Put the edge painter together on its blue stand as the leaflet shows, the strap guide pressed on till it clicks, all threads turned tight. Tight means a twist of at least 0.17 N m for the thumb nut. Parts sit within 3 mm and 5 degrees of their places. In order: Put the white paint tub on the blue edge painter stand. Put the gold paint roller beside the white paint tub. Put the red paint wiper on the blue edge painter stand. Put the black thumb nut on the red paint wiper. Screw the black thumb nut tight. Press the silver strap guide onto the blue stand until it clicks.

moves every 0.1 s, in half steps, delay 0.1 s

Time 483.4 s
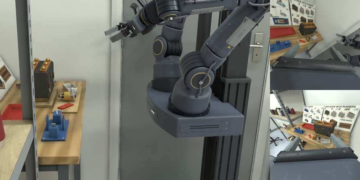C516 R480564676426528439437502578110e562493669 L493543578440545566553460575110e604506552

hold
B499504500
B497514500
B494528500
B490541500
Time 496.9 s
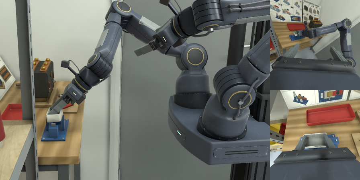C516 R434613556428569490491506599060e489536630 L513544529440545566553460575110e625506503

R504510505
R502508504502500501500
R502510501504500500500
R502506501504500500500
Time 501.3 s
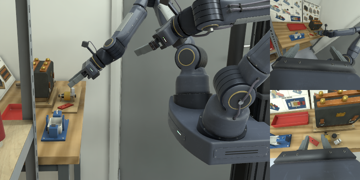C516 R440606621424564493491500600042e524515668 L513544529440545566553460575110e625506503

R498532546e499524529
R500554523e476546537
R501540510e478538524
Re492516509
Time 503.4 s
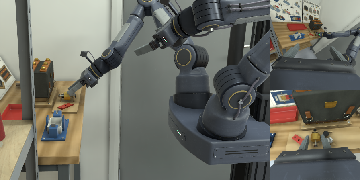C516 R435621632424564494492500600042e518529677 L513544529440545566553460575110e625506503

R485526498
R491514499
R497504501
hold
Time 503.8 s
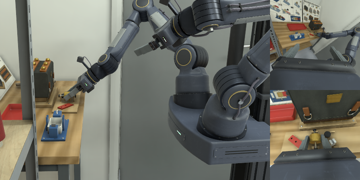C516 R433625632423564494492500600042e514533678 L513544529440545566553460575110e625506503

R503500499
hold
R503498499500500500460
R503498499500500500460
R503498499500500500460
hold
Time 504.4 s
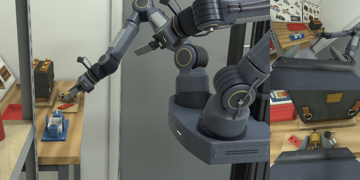C516 R433625632423564494492500600042e514533678 L513544529440545566553460575110e625506503

hold
R500498500500500500490
R500496500500500500490
R500484500500500500490
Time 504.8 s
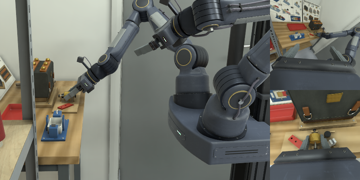C516 R433625632424564494492500600037e514533678 L513544529440545566553460575110e625506503

R501468498
R503446490
R504430481
R504438463501500498500
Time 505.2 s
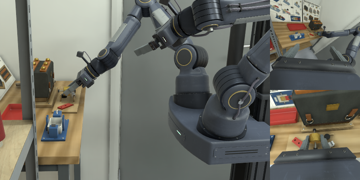C516 R433617631424564494492500600037e517527676 L513544529440545566553460575110e625506503

R504454439
R505478414499500497500
R504492400500500496500
R504498388
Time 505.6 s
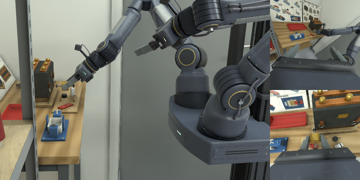C516 R433610614425566494492500600037e514520664 L513544529440545566553460575110e625506503

R507498383500498496500e441522446
R508498386500498496500
R506496385
R507496383499498497500
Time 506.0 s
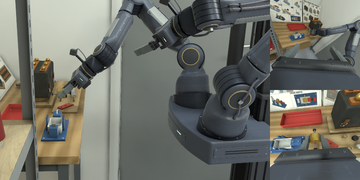C516 R434610592427569494492499600037e504523655 L513544529440545566553460575110e625506503

R506498380500498496500
R505498391500500496500
R507498399499500497500
R505502417499498497500
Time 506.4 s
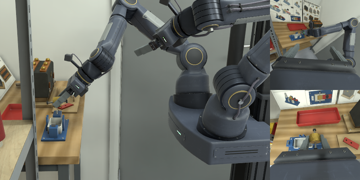C516 R435610565430571494491499600037e493529634 L513544529440545566553460575110e625506503

R504506439
R503514464
R504518481
R501512494
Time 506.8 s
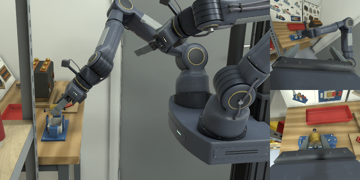C516 R435613556431572494491499600037e490533626 L513544529440545566553460575110e625506503

R501502498
hold
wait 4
R502496504
hold
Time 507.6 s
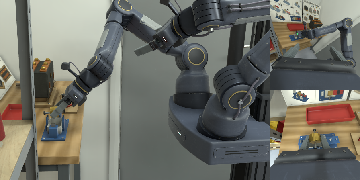C516 R435614556431572494490500600037e490533626 L513544529440545566553460575110e625506503

hold
hold
R502502501
R501508503498500499500
R501514503e492516502
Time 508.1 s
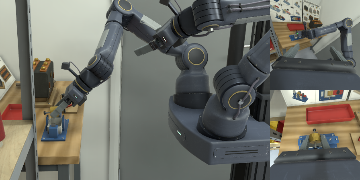C516 R435614556430572494490500600037e490533626 L513544529440545566553460575110e625506503

R502516504
R503514502
R506508501
R504508500501500505500
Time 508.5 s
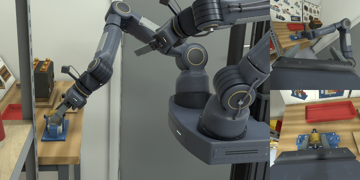C516 R435618556431572493490500600037e489536626 L513544529440545566553460575110e625506503

R502508501500500512500
R499508502499500513500
R501506503499500513500
R501502503499500509500
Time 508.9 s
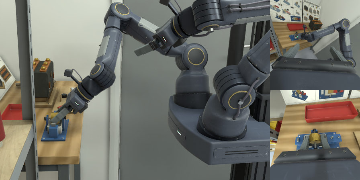C516 R435620556426567493490500600037e488538625 L513544529440545566553460575110e625506503

R502500501
hold
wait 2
R501500503500500500512
hold
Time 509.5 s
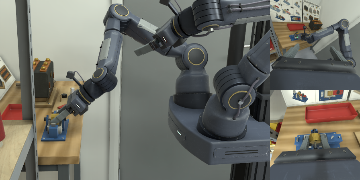C516 R435621556424565493490500600037e487538624 L513544529440545566553460575110e625506503

hold
R502498501
hold
hold
R509488501
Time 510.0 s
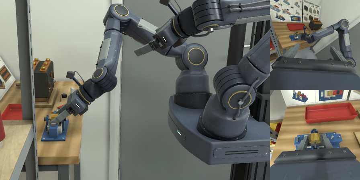C516 R435621556424565493490500600049e487538624 L513544529440545566553460575110e625506503

R517474503498502499500
R527454509495506497500
R531444519490510494493
R524454531479520488500
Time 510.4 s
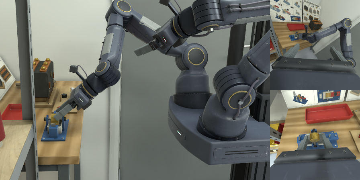C516 R439614557425566493493502600049e489534626 L513544529440545566553460575110e625506503

R514474543467532480500
R502492555460544474500
R494500564454556468500
R491506569453562465500
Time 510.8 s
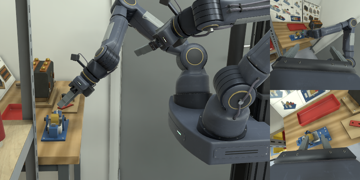C516 R441610569436577495527529592042e494529640 L513544529440545566553460575110e625506503

R491508574454568463500
R494506573459572464500e511514556
R494504573463574464500e508516549
R492506575468576464500e508514542
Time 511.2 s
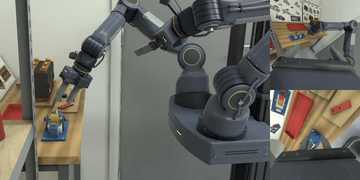C516 R439611582454589496571539559042e496530649 L513544529440545566553460575110e625506503

R492504572472578465500e507512532
R492504572477580465500e503514525
R493504570483580466500e500514519
R494504569488578469500e497514512
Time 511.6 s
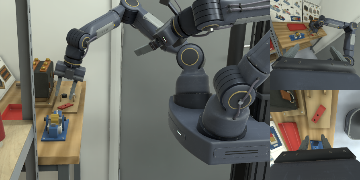C516 R437612598477597498597523502042e498533657 L513544529440545566553460575110e625506503

R495504562493572473500
R496504554497560477500
R499508541500546481500
R501516526500530488500
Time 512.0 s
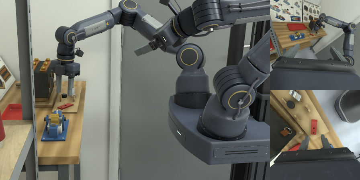C516 R436614611497600500587502451042e497536658 L513544529440545566553460575110e625506503

R501522514501516494500
R501514505501506498500
hold
hold
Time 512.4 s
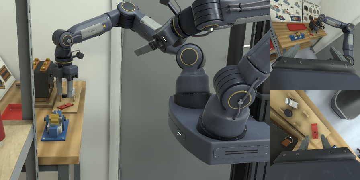C516 R436617613500600500583500444042e496538658 L513544529440545566553460575110e625506503

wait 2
R500504500
R499512497
R501524498
R503534499
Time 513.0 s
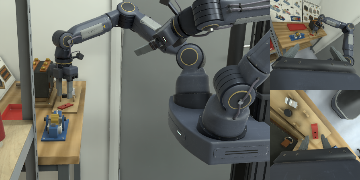C516 R435618612500600500583500444042e495539658 L513544529440545566553460575110e625506503

R502538501
R502538501
R502528501
R502518501
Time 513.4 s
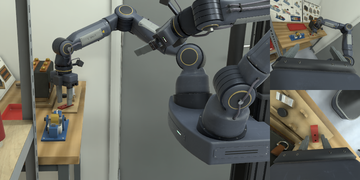C516 R435626612500600500583500444042e494542658 L513544529440545566553460575110e625506503

hold
hold
hold
R501498498498500499460
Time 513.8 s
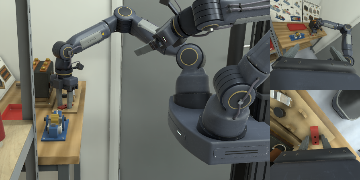C516 R435629613500600500583500444042e493543658 L513544529440545566553460575110e625506503

R501498498498500499460
R502500501500500500460
R502498501
hold
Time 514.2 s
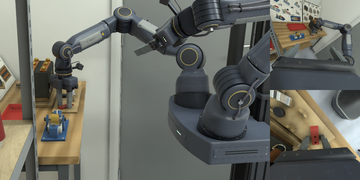C516 R435629613500600500583500444034e493544658 L513544529440545566553460575110e625506503

R503498499500500500473
hold
hold
R500492500
R500480500
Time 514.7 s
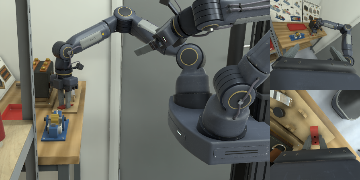C516 R436629612501600500583500444026e493543658 L513544529440545566553460575110e625506503

R503456499500498500500
R503432499500496500500e514476504
R502424497500488500500
R501436491500476500500
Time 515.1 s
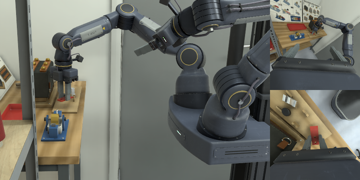C516 R435618612500600500584500446026e495540658 L513544529440545566553460575110e625506503

R500456484500460500500
R503478479500446500500
R503494476500434500500
R502498473500424500500
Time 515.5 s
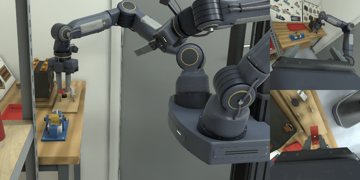C516 R436611608501600500599499483026e495538657 L513544529440545566553460575110e625506503

R501498471500420500500
R501498471499420502500
R502500469499418502500e485522491
R502500469500418500500
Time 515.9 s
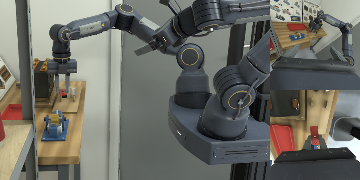C516 R436611602500600500591500541026e492542655 L513544529440545566553460575110e625506503

R501498471500420500500
R501498471500418500500
R503498472499418502500
R503500472499420502500
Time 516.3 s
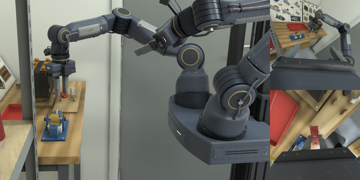C516 R435611596501600500559500581026e490544652 L513544529440545566553460575110e625506503

R502498469500418500500
R502498469500420500500
R501500471500418500500e487522483
R500498472499420502500
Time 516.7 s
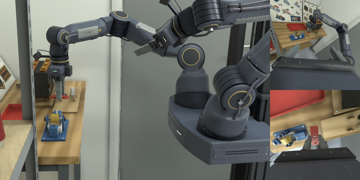C516 R436611590500600500503500600026e488547648 L513544529440545566553460575110e625506504

R503498472500420500500
R502498469500420500500
R502500469500418500500
R501498471499418502500
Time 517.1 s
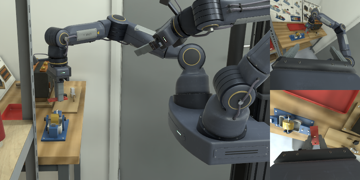C516 R436611583500600500447500585026e485550644 L513544529440545566553460575110e625507504

R503498472499418502500
R503498472500418500500
R503498472500422500500
R500500472500424500500
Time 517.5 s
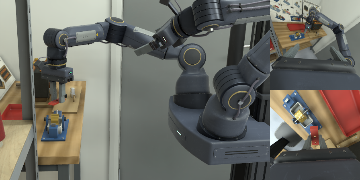C516 R436610577500600500408500539026e484552640 L513544529440545566553460575110e625507504

R500502477500436500500e492518481
R501506482500450500500
R503512488499464502500
R501518494499478502500
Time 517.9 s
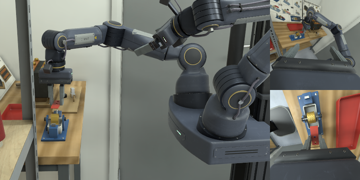C516 R436612572500600500400500497026e482555636 L513544529440545566553460575110e625506503

R503518499500492500500
hold
hold
hold
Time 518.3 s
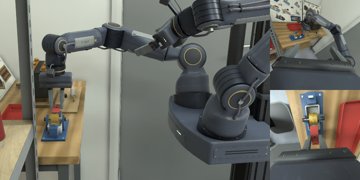C516 R436615572500600500400500491026e482557635 L513544529440545566553460575110e625506503

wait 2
R502500501
R502502501500498500500
R502506501
R502508501
R502512501
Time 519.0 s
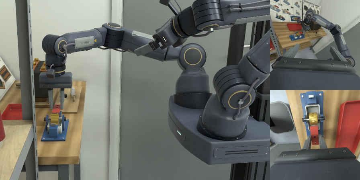C516 R436615572500600500401500490026e481557635 L513544529440545566553460575110e625506503

R502514501
R502516501
R502514501
R502508501
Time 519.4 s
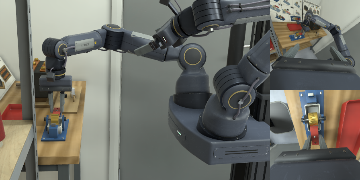C516 R436619572500600500401500490026e481559636 L513544529440545566553460575110e625506503

hold
hold
R502500501500500500512
hold
hold
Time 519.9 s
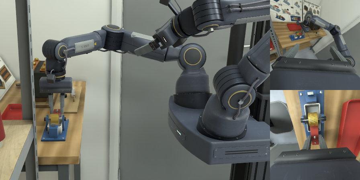C516 R436620572500600500401500490026e481559636 L513544529440545566553460575110e625506503

hold
hold
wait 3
R502484501
R501470503
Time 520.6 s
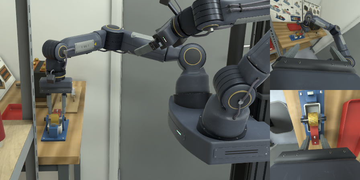C516 R436620572500600500401500490038e481559636 L513544529440545566553460575110e625506503

R502450513500492500500
R502442527500484500500
R507452546500472500500
R513474564500462500500
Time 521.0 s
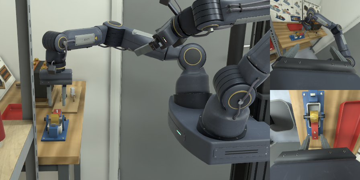C516 R436611574500600500401500484038e482555637 L513544529440545566553460575110e625506503

R523494586500450500500
R532504603500440500500e532504598
R532508610500434500500
R524510608501434498500
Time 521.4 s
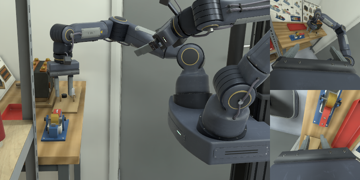C516 R440608591500600500413500451038e488553654 L513544529440545566553460575110e625506503

R511510609501432498500
R500512609501432498500
R491510609500432500500
R485510603500434500500e531520549
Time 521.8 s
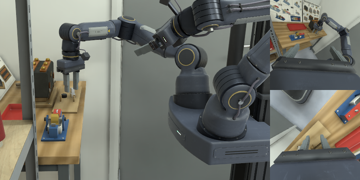C516 R443611614500600500446500416038e497554671 L513544529440545566553460575110e625507503

R475508597500438500500e522520534
R464510591501440498500e513524522
R460510571502452501500
R462514552502464501500
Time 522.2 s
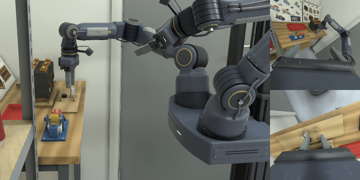C516 R437613635501600499490499401038e502558679 L513544529440545566553460575110e625506503

R471520534502476501500
R484520516502488501500
R494512506
R502504501500498500500
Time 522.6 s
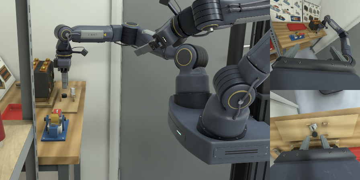C516 R431617643500600500508500400038e500562678 L513544529440545566553460575110e625506503

hold
hold
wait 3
R502498497
hold
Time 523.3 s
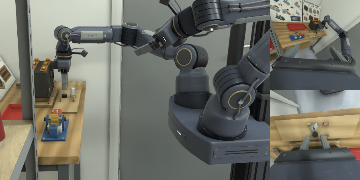C516 R430618644501600500509500400038e500562678 L513544529440545566553460575110e625506503

hold
hold
R501502498
R501510498
